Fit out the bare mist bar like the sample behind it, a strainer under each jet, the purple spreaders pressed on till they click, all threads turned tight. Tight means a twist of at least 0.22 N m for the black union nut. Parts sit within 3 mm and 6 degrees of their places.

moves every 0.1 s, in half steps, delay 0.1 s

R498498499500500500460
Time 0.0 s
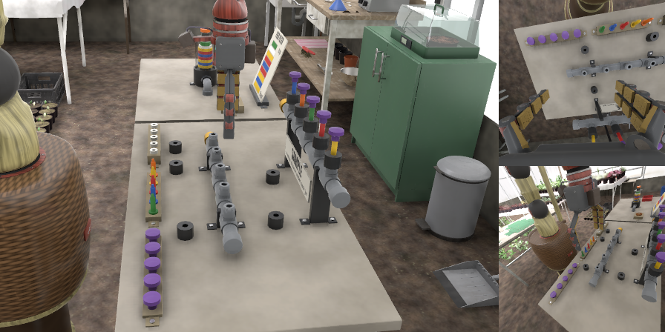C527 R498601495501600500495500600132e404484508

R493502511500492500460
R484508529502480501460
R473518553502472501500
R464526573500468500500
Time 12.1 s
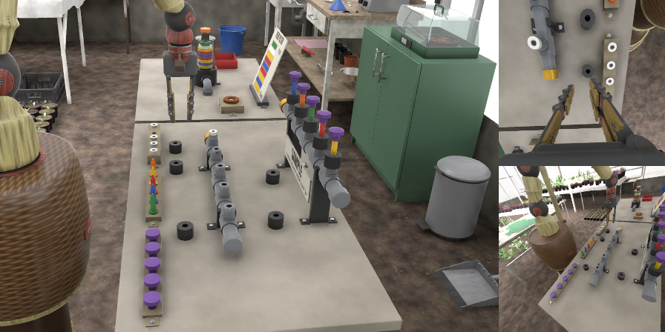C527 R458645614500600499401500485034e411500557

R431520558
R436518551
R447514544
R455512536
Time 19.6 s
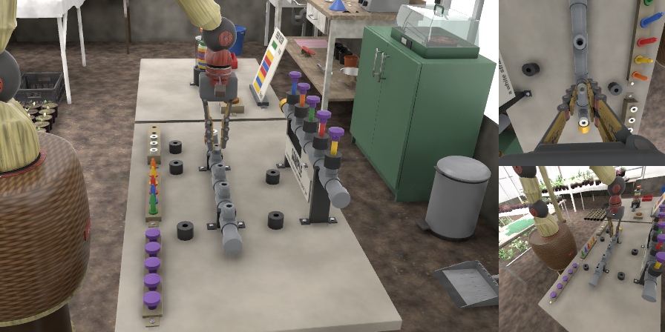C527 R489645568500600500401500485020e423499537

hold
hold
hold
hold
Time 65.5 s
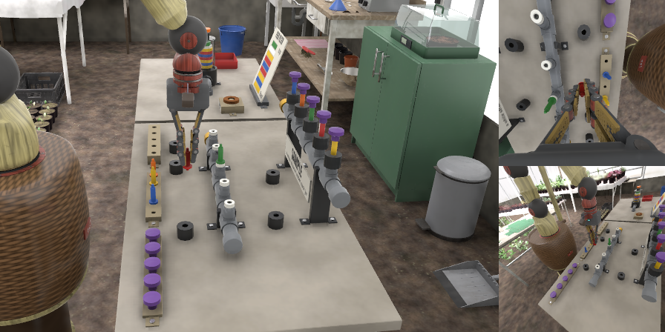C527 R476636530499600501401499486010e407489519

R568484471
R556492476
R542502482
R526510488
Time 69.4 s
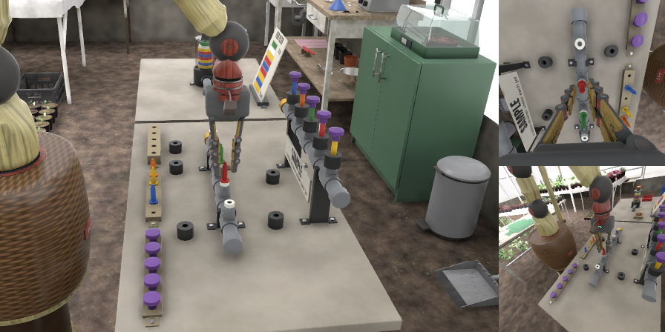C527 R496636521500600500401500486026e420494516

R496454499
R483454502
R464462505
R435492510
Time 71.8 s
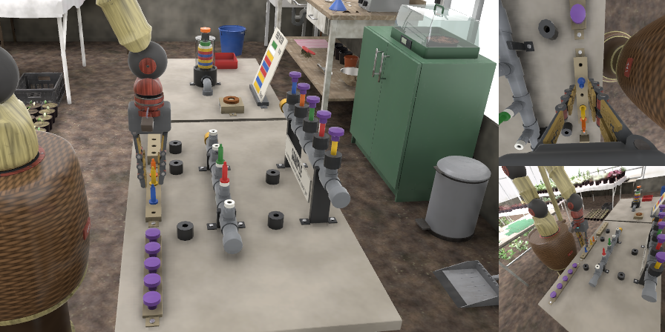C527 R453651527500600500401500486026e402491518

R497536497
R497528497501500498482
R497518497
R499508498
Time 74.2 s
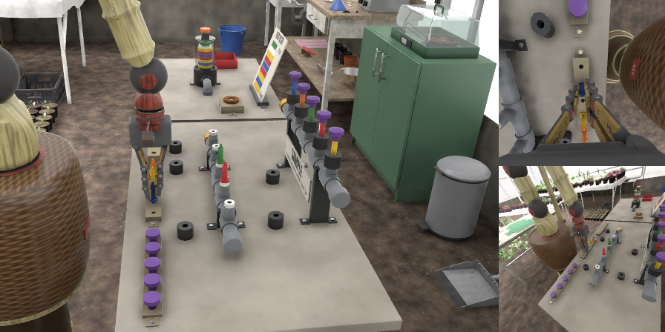C527 R454658527500600500401500486010e409495520

R509466521
R522462543
R532460565
R539464579
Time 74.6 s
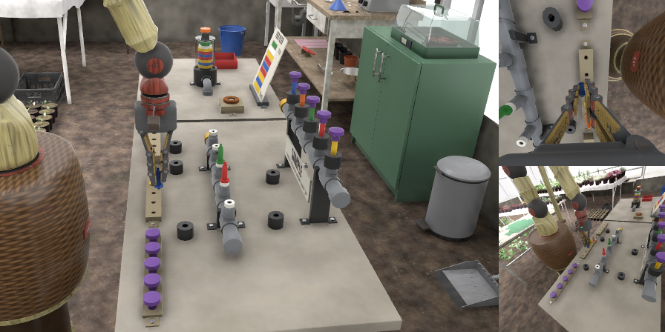C527 R457651534500600499401500486010e405492521

R541468586
R541468588
R541468586
R543468586
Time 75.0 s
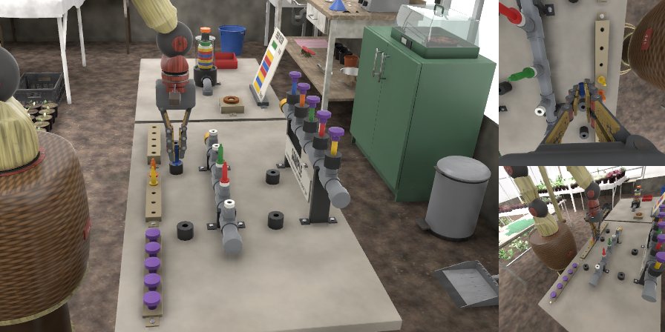C527 R466644553500600499401500486010e406491528

R543468588
R543468588
R543470586
R540472581
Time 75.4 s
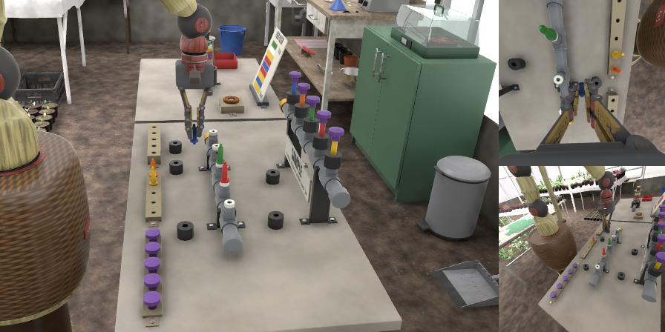C527 R475638573500600499401500486010e411493535

R536476574
R529482562
R523490552
R517502538
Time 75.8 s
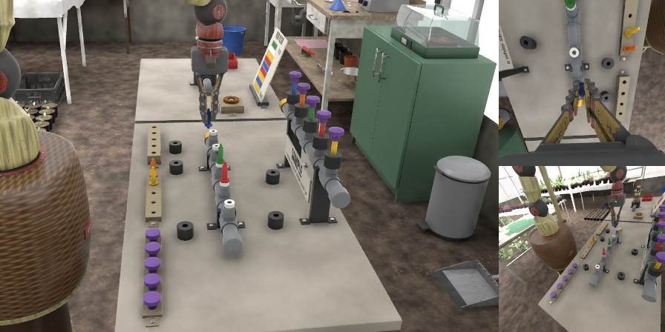C527 R483634588500600499401500486010e415496543

R512510524
R505508512
R499504502
hold
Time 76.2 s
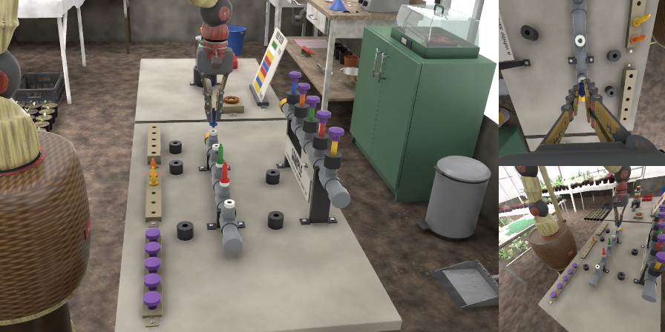C527 R485636594500600500401500486010e419499547

hold
hold
hold
hold
R500498494
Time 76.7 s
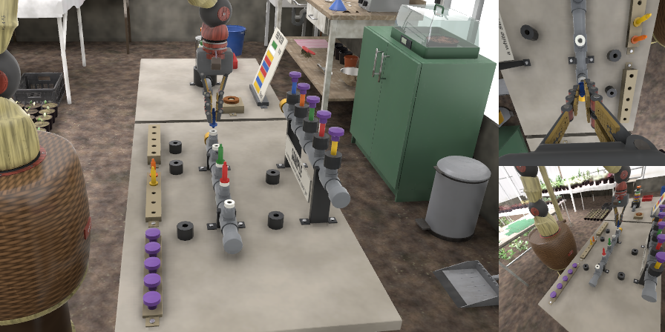C527 R485636593500600500401500486010e419499547

R499500489
R497502489
R498504491
R497506495
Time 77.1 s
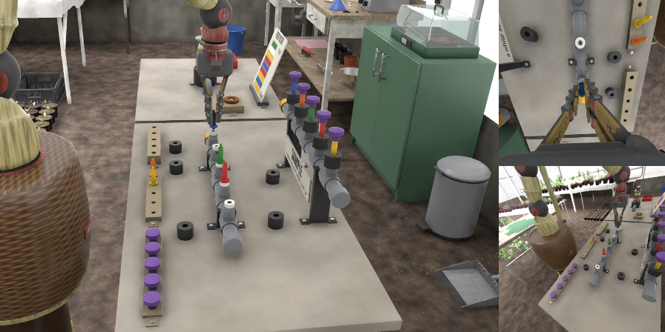C527 R485637592500600500401500486010e419499546

R497508497
R497506497
R499504498
R499502498
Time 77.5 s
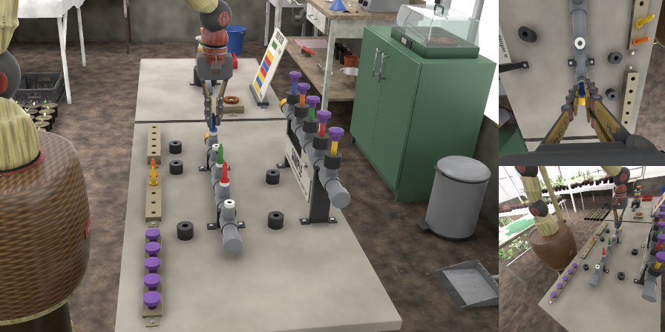C527 R485639592500600500401500486010e420500547

R499502498
hold
hold
R497498497500500500516
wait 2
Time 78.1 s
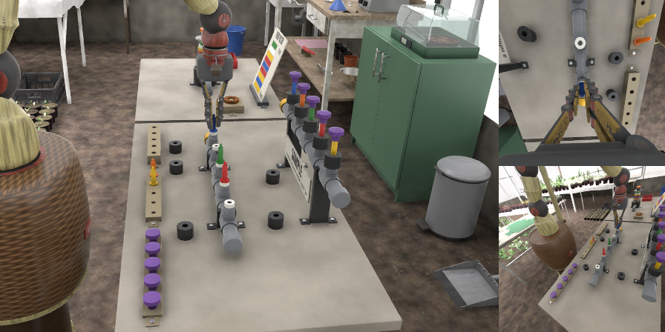C527 R485640592500600500401500486010e420500547

hold
hold
R498496499
hold
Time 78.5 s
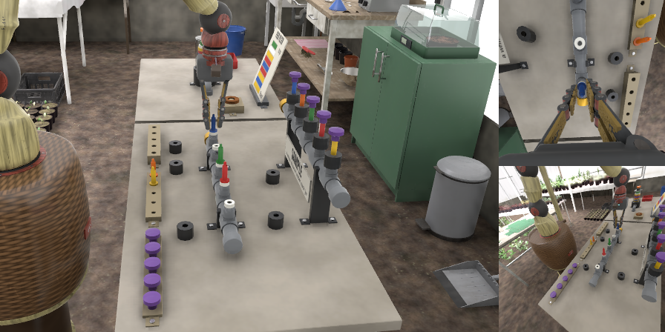C527 R485640592500600500401500486024e420500547

hold
R499496498
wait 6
R499488498
R499480498
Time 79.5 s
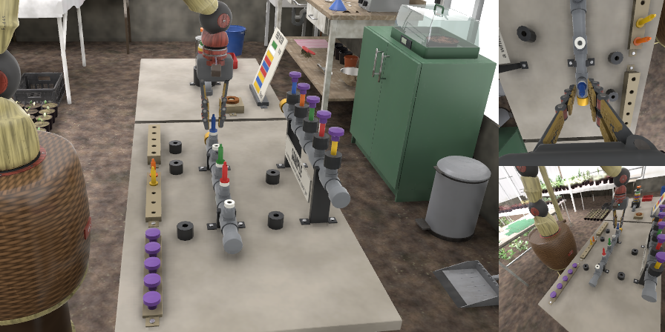C527 R485640592500600500401500486026e420500547

R497470497
R497464497
R498456499
R497454497
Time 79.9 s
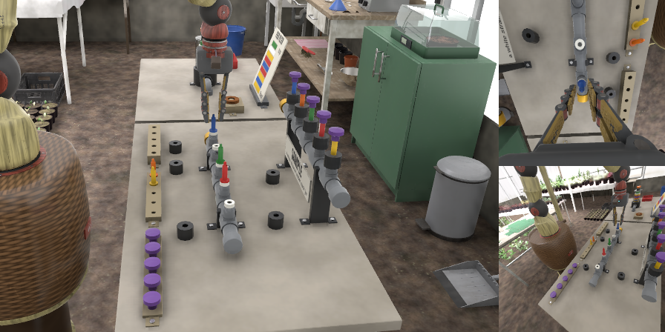C527 R485634592500600500401500486026e418498545

R490454491
R479460480
R455482461
R436508445
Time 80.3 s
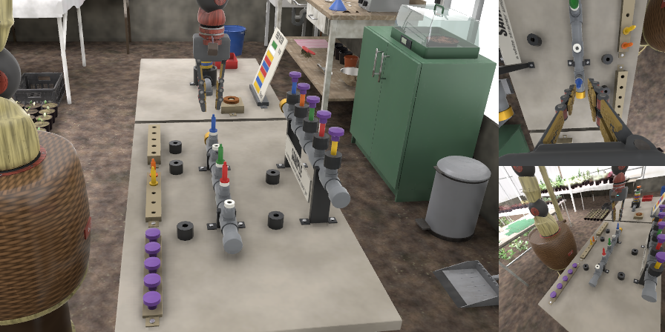C527 R482625589500600500401500486026e413494542

R427530439
R429538440
R431544442
R432542444
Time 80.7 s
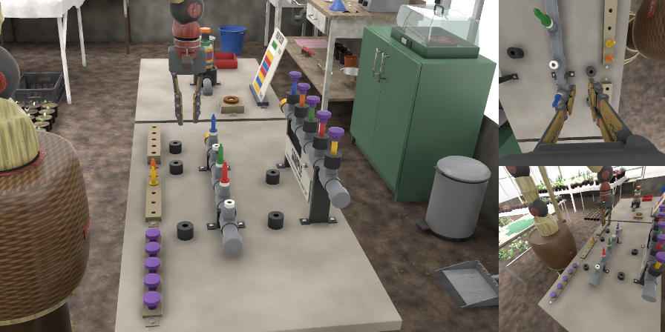C527 R467633576500600500401500486026e405490535

R436540445
R443536449
R451530458
R459526466
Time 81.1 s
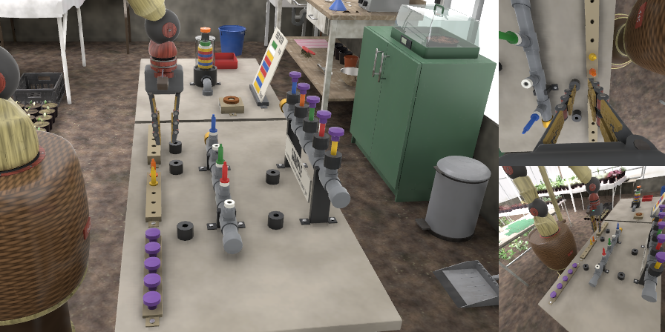C527 R455642566500600500401500486026e400490531

R469520475
R476516481
R487510488
R494504492
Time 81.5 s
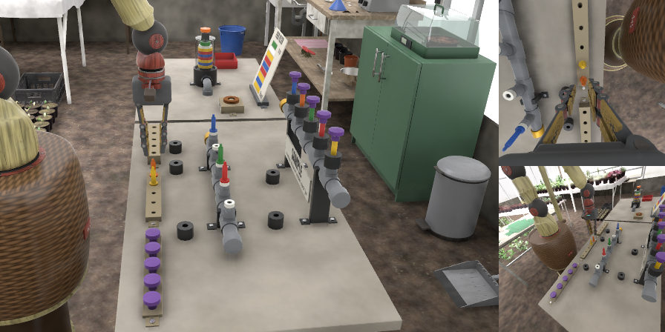C527 R449647561500600500401500486026e399490530

R497500497
hold
hold
R499496498
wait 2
R498510501
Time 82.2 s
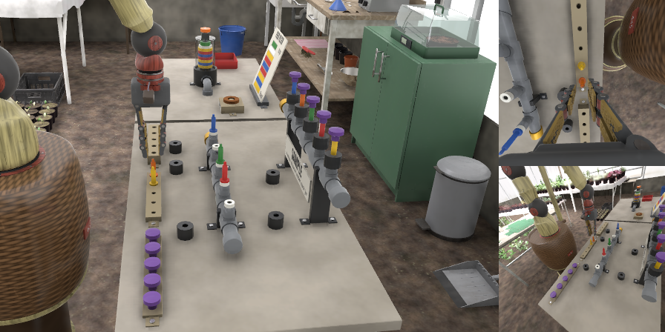C527 R449647560500600500401500486026e399491530

R497524503
R496536501
R499542498
R497538497
